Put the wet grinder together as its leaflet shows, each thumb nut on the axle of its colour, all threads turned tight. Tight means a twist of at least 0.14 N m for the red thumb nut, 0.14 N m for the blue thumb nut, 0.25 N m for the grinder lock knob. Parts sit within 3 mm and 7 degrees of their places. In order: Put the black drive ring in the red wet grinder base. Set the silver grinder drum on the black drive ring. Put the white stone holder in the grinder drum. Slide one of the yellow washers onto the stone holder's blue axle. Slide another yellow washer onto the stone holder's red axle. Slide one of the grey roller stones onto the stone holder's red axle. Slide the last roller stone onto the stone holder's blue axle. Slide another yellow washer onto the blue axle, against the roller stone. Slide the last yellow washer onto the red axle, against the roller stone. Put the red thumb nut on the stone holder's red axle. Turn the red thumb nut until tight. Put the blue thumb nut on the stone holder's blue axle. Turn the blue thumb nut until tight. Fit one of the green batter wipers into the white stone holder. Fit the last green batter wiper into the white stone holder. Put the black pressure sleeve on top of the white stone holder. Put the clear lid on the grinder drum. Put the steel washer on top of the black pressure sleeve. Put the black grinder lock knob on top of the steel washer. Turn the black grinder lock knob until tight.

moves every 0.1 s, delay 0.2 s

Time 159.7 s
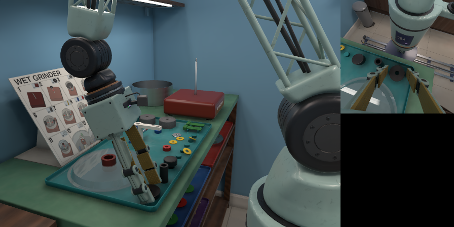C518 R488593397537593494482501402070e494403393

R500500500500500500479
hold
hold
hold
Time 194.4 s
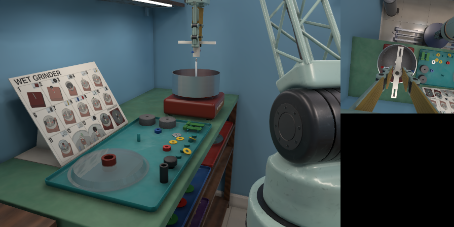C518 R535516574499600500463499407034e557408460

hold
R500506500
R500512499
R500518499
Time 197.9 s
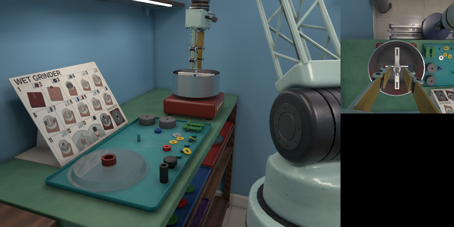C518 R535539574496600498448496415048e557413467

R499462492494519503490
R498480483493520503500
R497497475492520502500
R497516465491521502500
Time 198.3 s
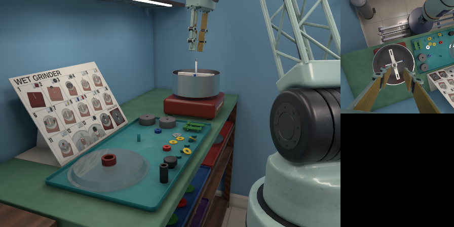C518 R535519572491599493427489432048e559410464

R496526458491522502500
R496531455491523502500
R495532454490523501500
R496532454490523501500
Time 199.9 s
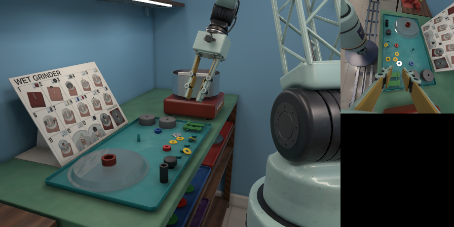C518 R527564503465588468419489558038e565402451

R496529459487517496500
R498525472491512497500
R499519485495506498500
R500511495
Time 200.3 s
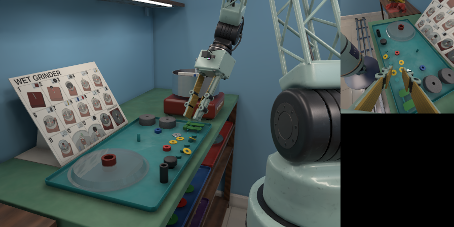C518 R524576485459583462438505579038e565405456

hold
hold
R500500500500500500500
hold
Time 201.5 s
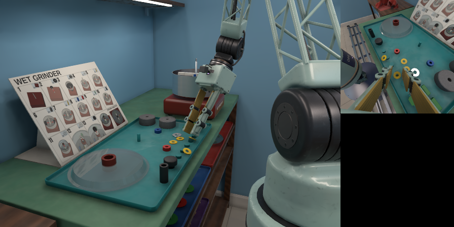C518 R523588481457583464450511586038e564410464

hold
hold
hold
R500500500500500500489
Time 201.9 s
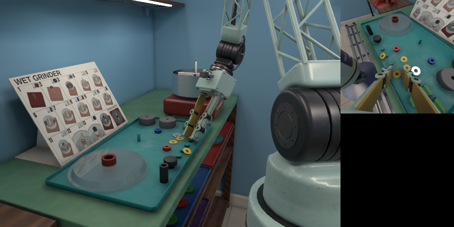C518 R523592481456583465450510586038e564412467

hold
hold
hold
hold
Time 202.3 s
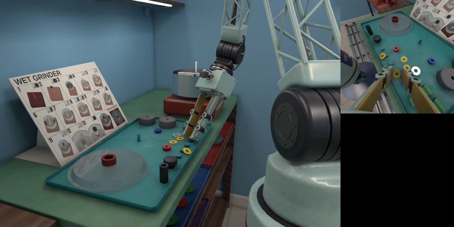C518 R523592481456583465450510586032e564412467

hold
R500488501501499499497
R500475503503498499500
R501463510505496498500
R502461520506494498500
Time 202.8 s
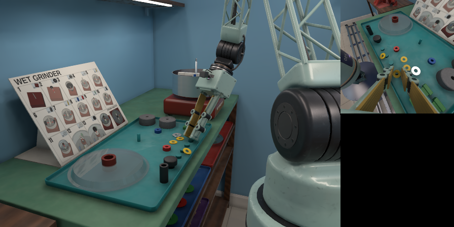C518 R523591481457583465450510586029e564411465

R502462532507492497500
R503466541508491497500
R503470547509491497500
R504470550509490496500
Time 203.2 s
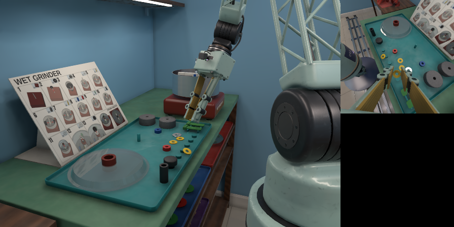C518 R524575488462588470444504583029e564402450

R503470550509490496500
R503471550509490496500
R504471549509491496500
R504471550509491495500
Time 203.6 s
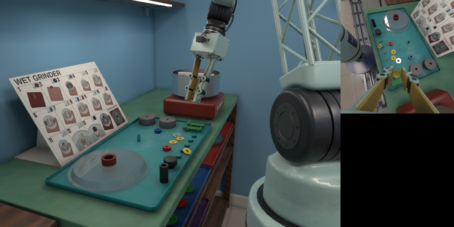C518 R526562508471593476433498574029e563399446

R504470550509490495500
R503470550509490495500
R503471550509490494500
R503471550509490494500
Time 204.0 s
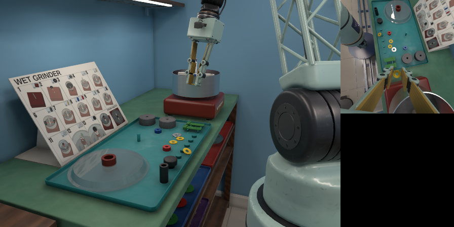C518 R528550528480596483423495564029e561400447

R503471550508489494500
R504471550508489494500
R504472549508490493500
R504474545507491494500
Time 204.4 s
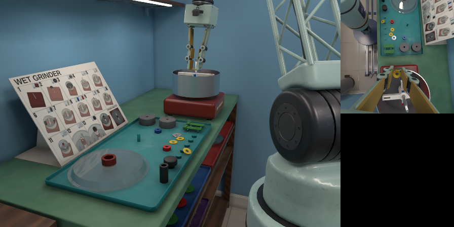C518 R530537548489599491414496551029e559402451

R502481536506493495500
R502492525505495496500
R500506512
R500517504
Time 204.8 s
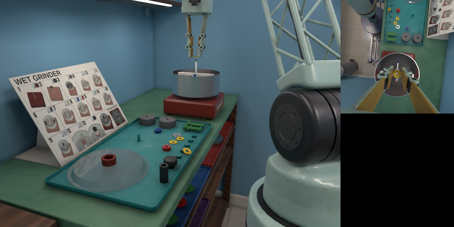C518 R532526565498600497408499540029e556406457

R500526501
R500526502
R501524503
R501521504
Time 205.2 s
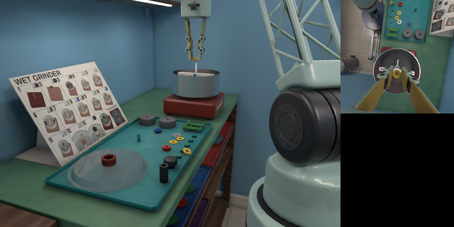C518 R533532568500600499407500538030e555408460

R501516503
R501513502
R501511500
R500510500
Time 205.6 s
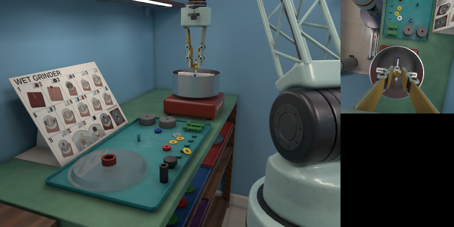C518 R533541570500600499407500538029e555410463

R500507500
hold
hold
hold
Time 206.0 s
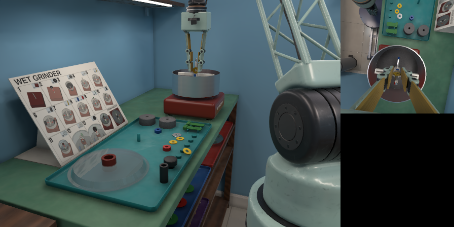C518 R533544570500600500407500538029e554411464

R500501500
R500502500
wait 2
R497499493
R493496484
R489497473
R488501468
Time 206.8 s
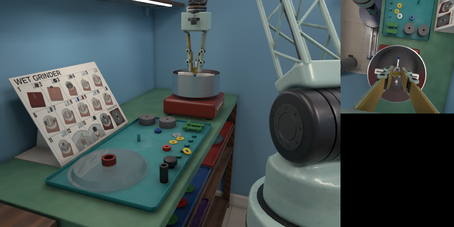C518 R533544569500600500407500538029e554411463

R490513471
R492523479
R496530489
R498529495
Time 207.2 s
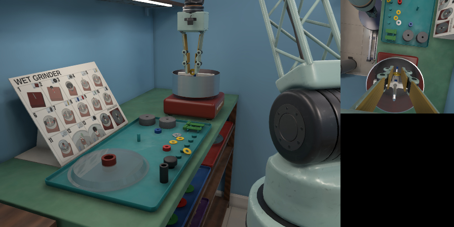C518 R528546557500600501407500538029e553406455

R500524499
R500517500
R501510500
hold
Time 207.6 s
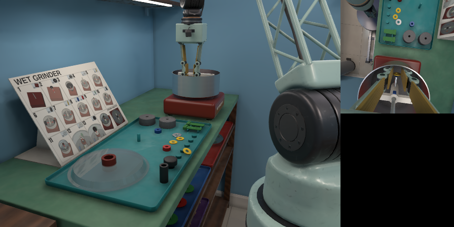C518 R527557554500600500407500538029e551408458

R501500503
R502499506
R504500510
R505500514
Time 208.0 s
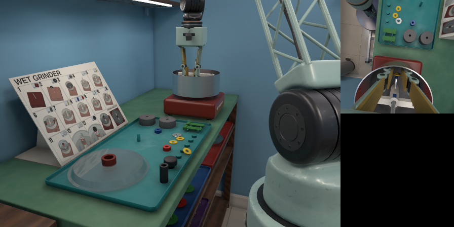C518 R527560555500600500407500538029e551409460

R507500520
R508500522
R508501520
R506500515
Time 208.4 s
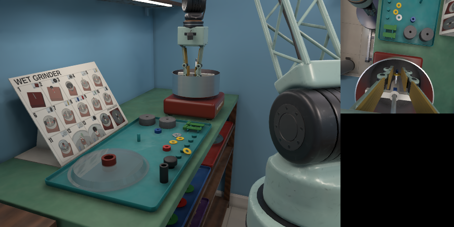C518 R529559560500600500407500538029e552411464

R503500508
R501500503
hold
hold
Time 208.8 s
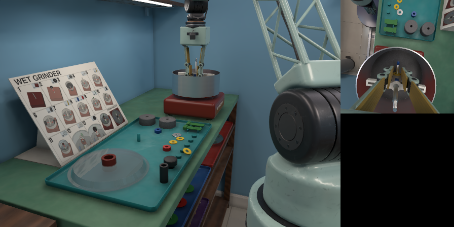C518 R532560567500600499407500538029e553414468

R500500500500500500509
hold
hold
hold
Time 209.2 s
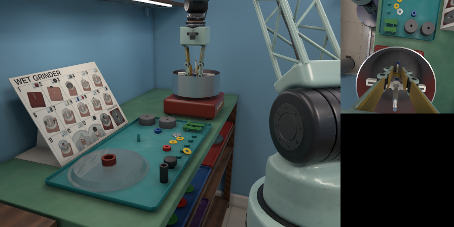C518 R532560567500600500407500538029e553414468

hold
hold
R500488499500496500500
R499474499500491500500
R499462495501486500500
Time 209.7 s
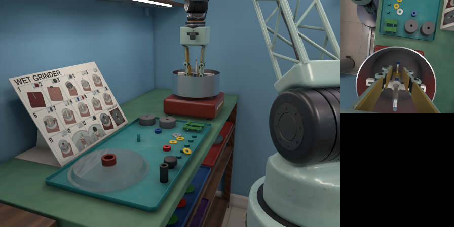C518 R532560567500600500407500538038e553414468

R498461491500482500500
R496465485500479499500
R494473480500477499500
R493484473499474499500
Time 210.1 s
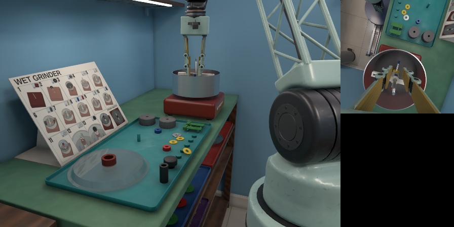C518 R531547565500600501402500520038e554409461

R493492467499472499500
R490502461499470499500
R488509454499468499500
R487515450499467499500
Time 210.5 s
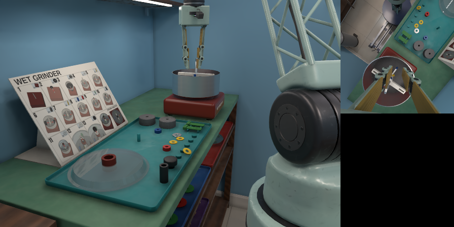C518 R529539555501600501401501484038e554403450

R487519448499466499500
R487520447499466499500
R487520447498466499500
R487520447498466499500
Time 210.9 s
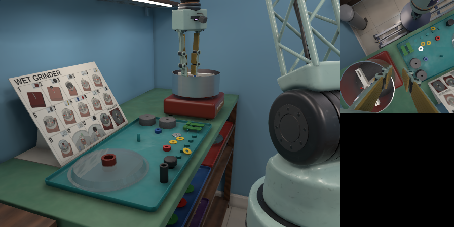C518 R523544535502600503420503440038e552397438

R487521448498466499500
R487521448497466499500
R487520448497466499500
R487520447497466499500
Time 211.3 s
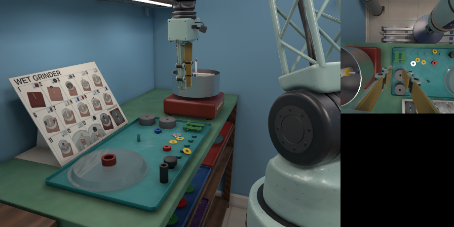C518 R517553513503600504458505409038e550392427

R487521448498466499500
R488525454498467499500
R490530461497467499500
R493537472496469499500
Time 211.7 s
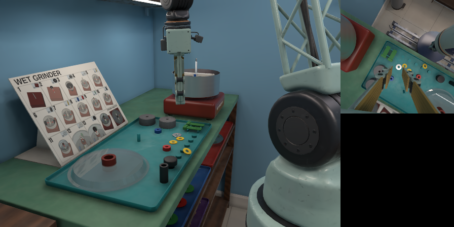C518 R511562492504600504507504400038e547390419

R495540482497472500500
R498535491498478500500
R499526496498485500500
R500514499498493501500
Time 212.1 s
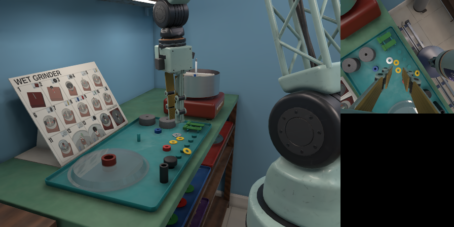C518 R508576479505600504550501413038e539393422

hold
hold
hold
hold
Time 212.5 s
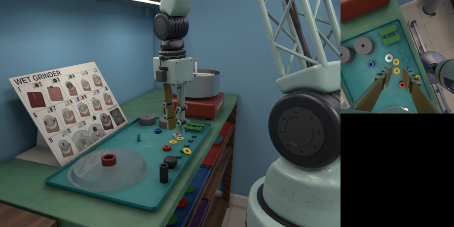C518 R508583478504600503562500421038e536396428

R500506500501496500500
R499511501501493500500
R499517501500491500500
R499518501500492500500
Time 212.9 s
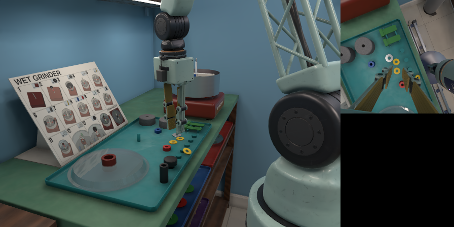C518 R508584478504600503563500422038e535396428

R500519500500495500500
R500517500
R500511500
hold
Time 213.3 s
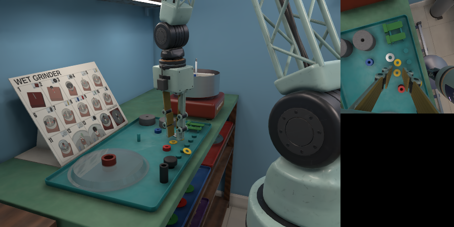C518 R507591478504600504571500429038e531400434

hold
hold
hold
R500501500500499500490
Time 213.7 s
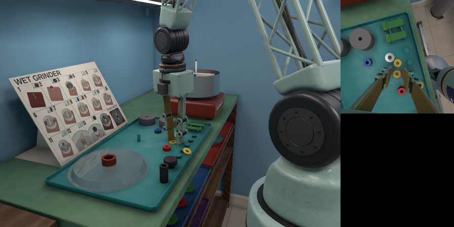C518 R507594478504600504571500429038e530401437

hold
R500501500500500500500
hold
hold
R500501500500500500497
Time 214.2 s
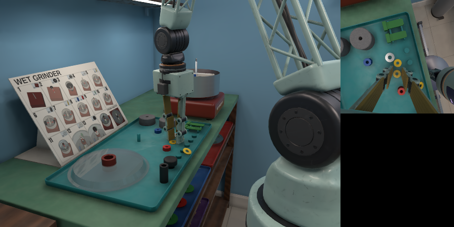C518 R507594478504600504571500430029e530401437

hold
hold
R500488500500499500500
R501473501500498500500
